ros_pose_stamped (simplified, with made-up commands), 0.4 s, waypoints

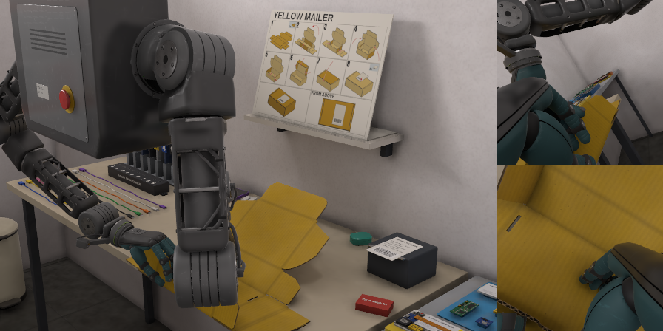R 205 -21 805, -49 12 -86, 87 -1 -49, 96, tips 15 -12 123, 21 102 126, 4 102 125, -12 104 123. L 138 35 807, 15 -58 -80, -32 73 -60, 14, tips 15 -32 125, 21 -61 125, 4 -61 125, -13 -62 121. Base. Camera -525 -1048 1440, 62 73 -29, 76 -65 -1
right_pose: {position: {x: 0.2049, y: -0.0212, z: 0.8049}, orientation: {x: -0.695, y: -0.670, z: 0.141, w: 0.219}}
right_gripper: {position: 0.0960}
right_thumb: {thumb_x: 0.0152, thumb_y: -0.0124, thumb_z: 0.1230}
right_index: {index_x: 0.0210, index_y: 0.1016, index_z: 0.1255}
right_middle: {middle_x: 0.0041, middle_y: 0.1023, middle_z: 0.1255}
right_ring: {ring_x: -0.0120, ring_y: 0.1042, ring_z: 0.1225}
left_pose: {position: {x: 0.1376, y: 0.0352, z: 0.8066}, orientation: {x: -0.180, y: 0.930, z: -0.318, w: 0.021}}
left_gripper: {position: 0.0140}
left_thumb: {thumb_x: 0.0153, thumb_y: -0.0320, thumb_z: 0.1246}
left_index: {index_x: 0.0211, index_y: -0.0606, index_z: 0.1254}
left_middle: {middle_x: 0.0042, middle_y: -0.0613, middle_z: 0.1254}
left_ring: {ring_x: -0.0128, ring_y: -0.0625, ring_z: 0.1213}
base: {forward: 0.0000, left: 0.0000, turn_left: 0.000}

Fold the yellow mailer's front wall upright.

right_pose: {position: {x: 0.1937, y: -0.0210, z: 0.7868}, orientation: {x: -0.698, y: -0.686, z: 0.092, w: 0.184}}
right_thumb: {thumb_x: 0.0151, thumb_y: -0.0125, thumb_z: 0.1231}
right_index: {index_x: 0.0212, index_y: 0.1054, index_z: 0.1243}
right_middle: {middle_x: 0.0045, middle_y: 0.1210, middle_z: 0.1222}
right_ring: {ring_x: -0.0128, ring_y: 0.1166, ring_z: 0.1178}
left_pose: {position: {x: 0.1401, y: 0.0351, z: 0.8066}, orientation: {x: -0.180, y: 0.931, z: -0.318, w: 0.022}}
left_gripper: {position: 0.0144}
left_thumb: {thumb_x: 0.0150, thumb_y: -0.0312, thumb_z: 0.1250}
left_index: {index_x: 0.0212, index_y: -0.0610, index_z: 0.1254}
left_middle: {middle_x: 0.0043, middle_y: -0.0616, middle_z: 0.1255}
left_ring: {ring_x: -0.0138, ring_y: -0.0655, ring_z: 0.1223}
base: {forward: 0.0000, left: -0.0001, turn_left: 0.000}
